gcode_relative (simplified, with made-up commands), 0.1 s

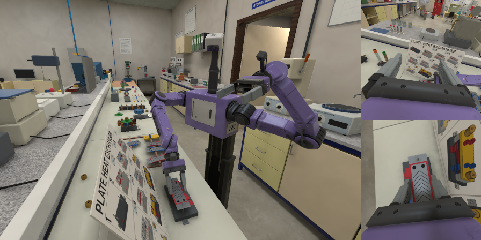R 526 229 1000, 23 56 -80, 93 -38 0, 51. L 429 371 1411, 93 -18 -31, -20 -98 -4, 94. Base. Camera 887 649 1505, -62 -71 -33, -76 66 2

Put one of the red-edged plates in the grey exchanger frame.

T1 G91 G1 X-0.1 Y0.2 Z-1.0 A0.0 B0.0 C0.0 S41.3
